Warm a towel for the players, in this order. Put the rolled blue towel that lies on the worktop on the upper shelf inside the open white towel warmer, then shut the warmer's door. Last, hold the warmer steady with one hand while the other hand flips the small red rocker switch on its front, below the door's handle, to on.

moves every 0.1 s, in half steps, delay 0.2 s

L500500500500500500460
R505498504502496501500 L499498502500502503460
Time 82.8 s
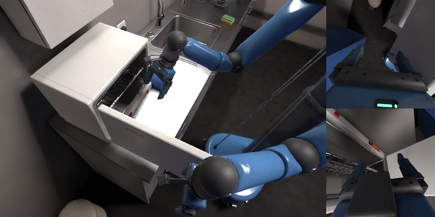C556 R496660379463589473561502421094e587645410 L522652276483599505522499598094e602627296

R511494509506492505500 L498496503501508506460
R518492516510488510500 L496496505501514508500
R524490521513482513500 L495496506502518514460
R529488528516478515500 L494496508502520517460
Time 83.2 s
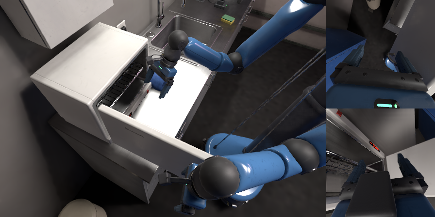C556 R497659380461589474565506424094e588645411 L522652276481598506526500596084e602627296

R531486529519476518500 L493494509502522517460
R531486529519474518500 L490492510502524517460
R532488527520474516500 L490494510502526520466
R532488527520474516500 L490494510502526520500
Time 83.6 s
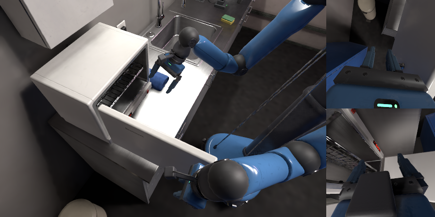C556 R503656386454586478575524438094e594649413 L520651278470595511542502591027e605630296

R531486529519474518500 L491494511502526520500
R531486529518476516500 L491494511504526518500
R532486527518476516500 L491494511504524518500
R532486527519474518500 L491492511502524520500
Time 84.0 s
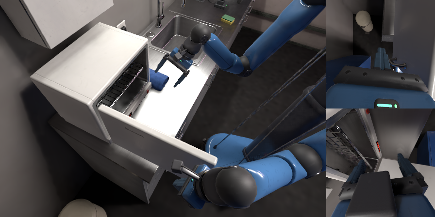C556 R510654393447583481581542459094e602654415 L518650280460589520558508581000e608633295

R532486527519474518500 L491492511502526520500
R532486527519476518500 L491494511502526520500
R531486529519476518500 L493494512502524520500
R528486529519474515500 L493492512502524520500
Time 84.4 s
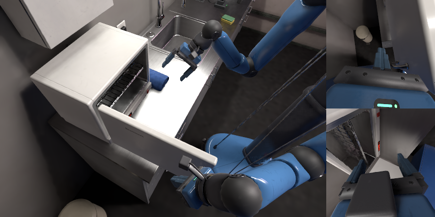C556 R517651399440578482580557482094e611657418 L516648283452582530571517568000e610634293

R523486533520474513500 L493492509502526517500
R513486538521474512500 L491494511502526517500
R504486544521474509500 L493492512502526520500
R493488548522472507500 L493492512502524520500
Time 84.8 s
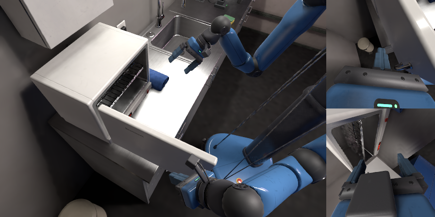C556 R523647406435573481574567507094e619659420 L514647285448575541580526554000e611635292

R485488552523472506500 L494492511502524520500
R476488560523474503500 L494492511504526518500
R467488565524474498500 L494494511504526518500
R458490566524474496500 L493494512501526518500
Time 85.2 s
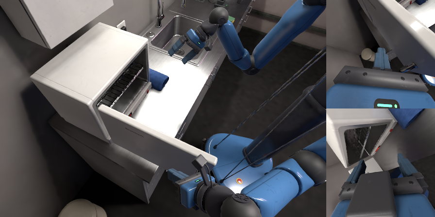C556 R521645417435573479565568534094e616659423 L512645288446566553584538538000e611634290

R450490570525474494500 L493492512501524518500
R446490575526476493500 L496492512504524518500
R444488575526476493500 L497494510504524518500
R445488574525476494500 L498494509502522517500
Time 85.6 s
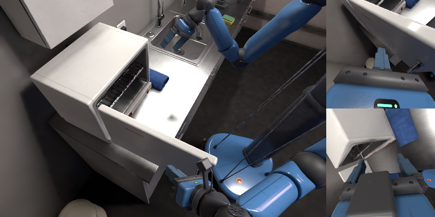C556 R511642433442579481558557558094e602653430 L511644290449557564584550522000e610632288

R447490571525478494500 L498494509500520516500
R456492560522482494500 L499494507501518511500
R467492545515486497500 L499494504501512508500
R482494526510492497500 L500498503501506506500
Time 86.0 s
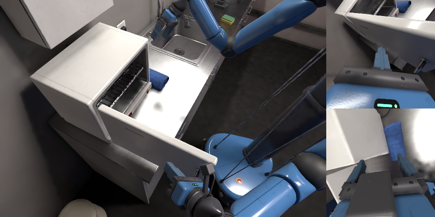C556 R498640449449585486548541577094e587644438 L510643292454550573580560509000e607628286

R494496511
hold
hold
L500498500
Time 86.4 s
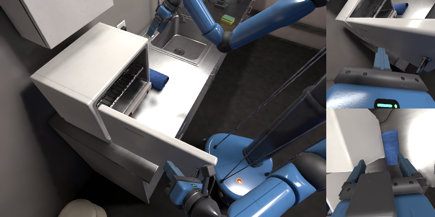C556 R495640454451587489545536582094e582639441 L510643293455549575578562506000e606627285

hold
hold
hold
hold
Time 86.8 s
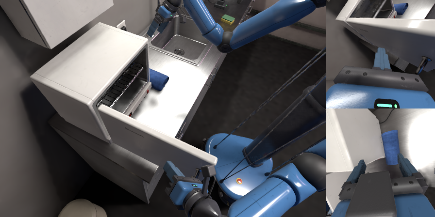C556 R495639453451587489545536582094e582639440 L510642293455549575578562506000e606627285

L500498500
hold
R500504500
R500510500e502510501 Le498506499
R502514501e500516500 L500498500e497512498
R502516501e499520502 Le497516498
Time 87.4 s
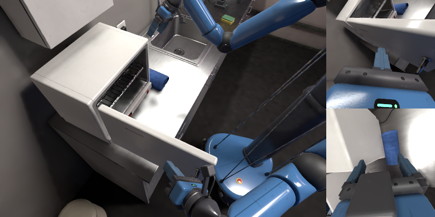C556 R495640453451587489545536582094e582640440 L510642293455549575578562506000e606626285

R500520500e499522502 Le497518498
R500524500e500526500 Le494520498
R500528500e500530500 L502498501e494522498
R500530500e500532500 L502498501e494524498
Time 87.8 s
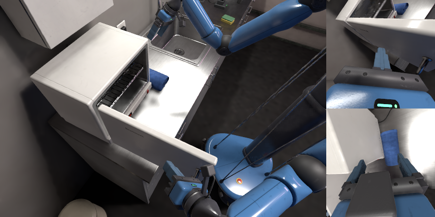C556 R495645454451587489545536582094e582644440 L510642293455549575578562506000e605630285

R501534498e500536500 Le492524497
R501536498e500538500 Le491526495
R500540500e500540500 Le491526495
R500540500e502540501 Le491526495
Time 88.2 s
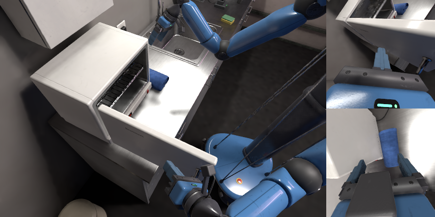C556 R495652453451587489545536582094e582651440 L510642293455549575578562506000e604635284

R502542501e502540501 Le491524495
R502542501e503542500 Le491524495
R502542501e503542500 Le491524495
R500542500e503542500 Le491522495
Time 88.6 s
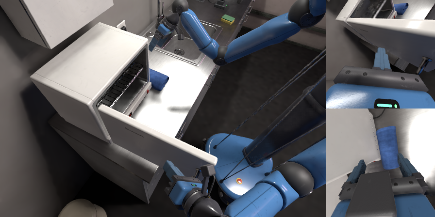C556 R495662453451587489545536582094e582660440 L510642293455549575578562506000e602641284

R500540500e502540501 Le491520495
R500538500e500540500 Le491520495
R500538500e500540500 Le491520495
R500536500e500538500 Le489520494
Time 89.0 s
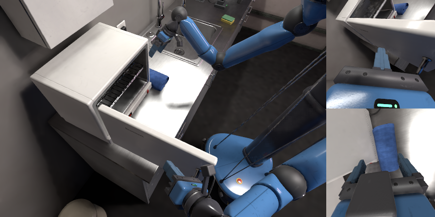C556 R495671453451587489545536582094e583669440 L510642293455549575578562506000e601646283

R500534500e499538502 Le491520495
R500532500e499538502 Le491520495
R503530500e496536502 Le489518494
R503526500e496532502 Le491516495
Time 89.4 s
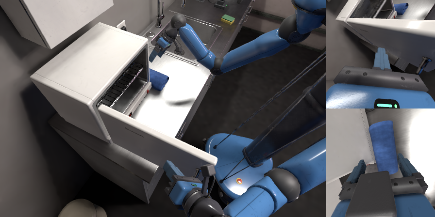C556 R495679453451587489545536582094e583678440 L510642293455549575578562506000e598651281

R500522500e499526502 L500500500e492512497
R500518500e500518500 Le497508498
R500514500e500514500 Le497506498
R502510501e500512500
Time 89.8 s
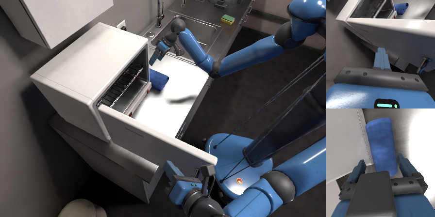C556 R495685453451587489545536582094e582685440 L510642293455549575578562506000e597655281

R502506501
hold
hold
hold
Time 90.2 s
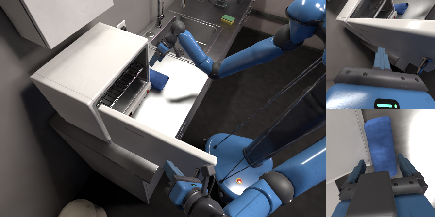C556 R495687454451587489545536582094e582687441 L510642293455549575578562506000e596656280

R494516498
R484534498500502500500
R477548497500504500500
R474556497500504500500
R475556496
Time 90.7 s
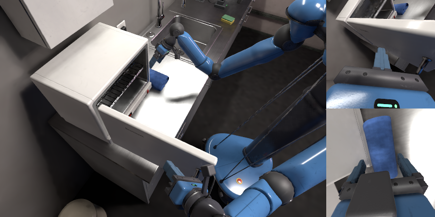C556 R493690453451587489545536582094e583688440 L510642293455549575578562506000e596656280

R477550494500502503500
R478544496
R481538498
R486528499
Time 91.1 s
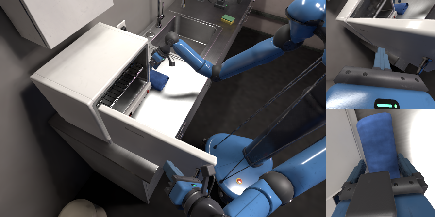C556 R488701453451587490547536581094e584689438 L510642293455549575578562506000e596656280

R488520499
R494512498
hold
hold
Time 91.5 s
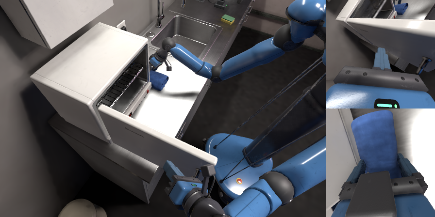C556 R484709452450586490547536581094e584689437 L510642293455549575578562506000e596656280

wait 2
R498500499500500500490
R498502499500500500490
R500502500500500500490
hold
R499500502500500500490
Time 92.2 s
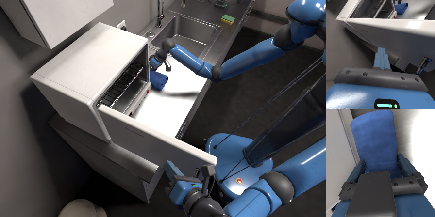C556 R484710452450586490547536581094e584689437 L510642293455549575578562506000e596656280

R497500500500500500490
R500500500500500500490
R500500500500500500490
R500502500500500500490
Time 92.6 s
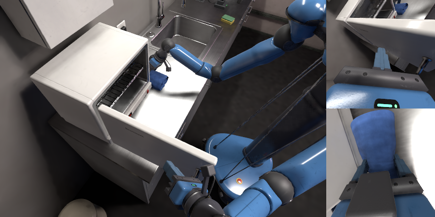C556 R483710452450586490547536581074e584689437 L510642293455549575578562506000e596656280

R500502500500500500490
R502502501500500500490
R502500501500500500490
R500500500498500499490
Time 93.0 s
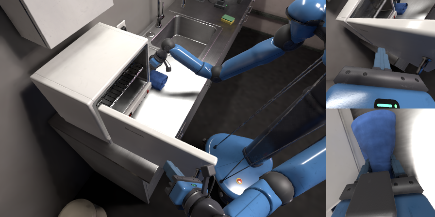C556 R483710452450586490547536581055e584689437 L510642293455549575578562506000e596656280

R500502500498500499490
R500502500500500500490
R500502500500500500490
R500502500500502500490
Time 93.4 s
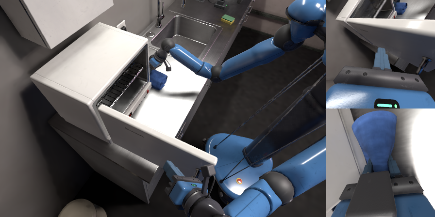C556 R483710452450586490547536581041e584689437 L510642293455549575578562506000e596656280

R500502500500502500490
R500502500500500500490
R500502500498500499490
R500502500498500499490
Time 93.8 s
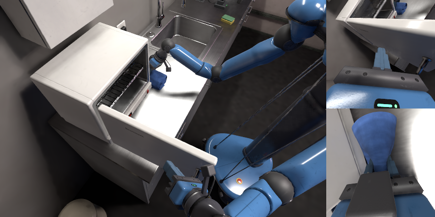C556 R483710452450586491547536581034e584689437 L510642293455549575578562506000e596656280

hold
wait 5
R506488499498504503500
R513468500497510508500
R522446497495516513500
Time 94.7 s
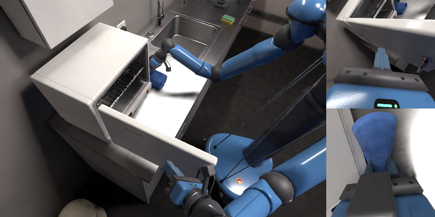C556 R483710452451586491547536581034e584689437 L510642293455549575578562506000e596656280

R532428492492520517500 L503500500
R543424480491522518500
R550428468491526521500
R556436458490528523500
